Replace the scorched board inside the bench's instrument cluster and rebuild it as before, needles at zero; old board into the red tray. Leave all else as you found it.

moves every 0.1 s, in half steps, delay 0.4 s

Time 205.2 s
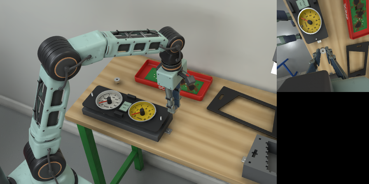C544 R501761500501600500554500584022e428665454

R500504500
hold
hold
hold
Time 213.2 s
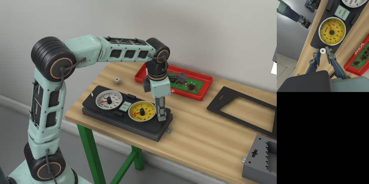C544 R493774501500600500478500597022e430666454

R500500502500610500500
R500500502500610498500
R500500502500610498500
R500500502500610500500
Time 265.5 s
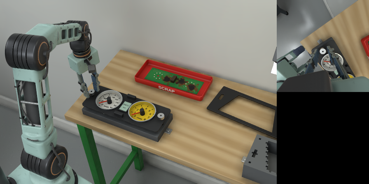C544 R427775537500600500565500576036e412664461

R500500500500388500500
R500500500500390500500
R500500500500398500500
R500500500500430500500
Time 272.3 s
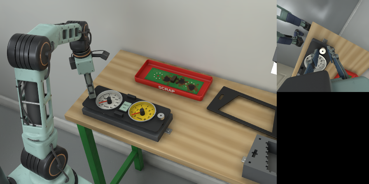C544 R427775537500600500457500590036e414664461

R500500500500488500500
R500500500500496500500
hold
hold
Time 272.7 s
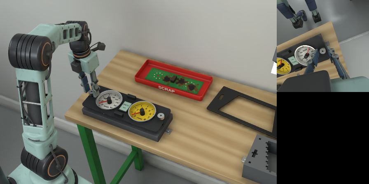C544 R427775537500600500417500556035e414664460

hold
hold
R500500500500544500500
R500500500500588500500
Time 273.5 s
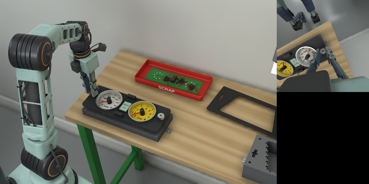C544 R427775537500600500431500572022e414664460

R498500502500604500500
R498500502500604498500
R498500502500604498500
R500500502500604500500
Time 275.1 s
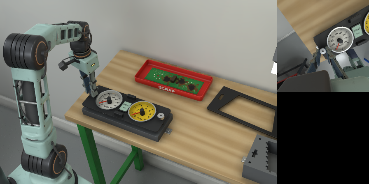C544 R427775537499600500567500426022e411664461

R500500502500604500500
R500500502500598500500
R500500502500568500500
R500500502500532500500
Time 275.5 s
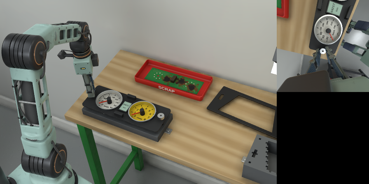C544 R427775537500600500493500400022e410664461

R500500502500516500500
R500500500500510500500
hold
hold
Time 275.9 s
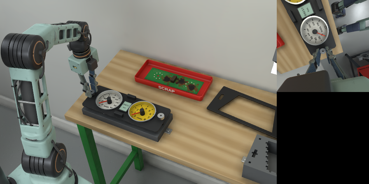C544 R427775537500600500441500420022e409664462

R500498500500504500514
hold
hold
hold
hold
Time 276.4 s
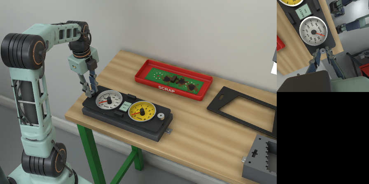C544 R427775537500600500437500422022e409664462

hold
hold
R500478500
R500454500
R499426494500496500500
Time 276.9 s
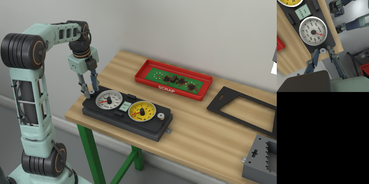C544 R427775537500600500436500423036e409664462

R500416488500492500500
R499442490500494500500
R500480498
hold
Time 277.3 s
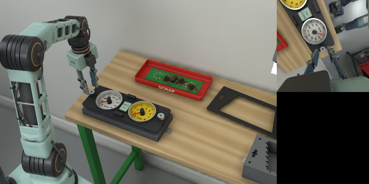C544 R427766537500600500437500422036e408663457

R499492494500494500540
R497468473500480500540
R495450457500468500540
R494448451500464500534
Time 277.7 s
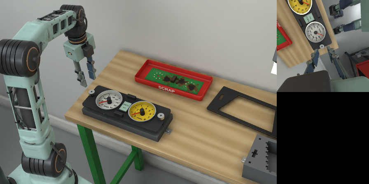C544 R427758536500600500439500421036e407662454

R492456451500464500500e499498443
R494460451498464502500
R496464455498468502500
R498472467498476500500
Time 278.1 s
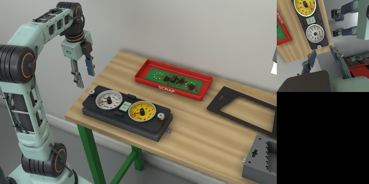C544 R426749528500600501457501410073e405661444

R497482479498486500500
R497492492498494500500
hold
R500500500500500500500
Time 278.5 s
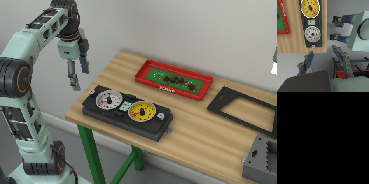C544 R425742519500600501477501403080e405661435

hold
hold
hold
hold
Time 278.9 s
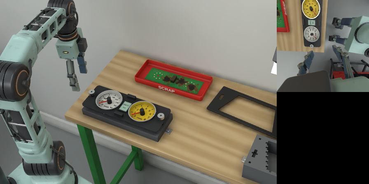C544 R425740517500600500482500402080e405661432

hold
hold
hold
hold
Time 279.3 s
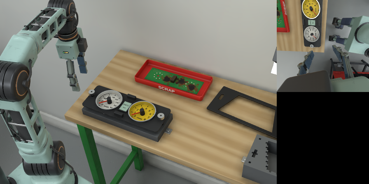C544 R425740517500600500482500402080e405661432

hold
hold
hold
hold
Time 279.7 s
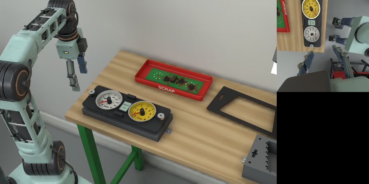C544 R425740517500600500482500402080e405661432

done
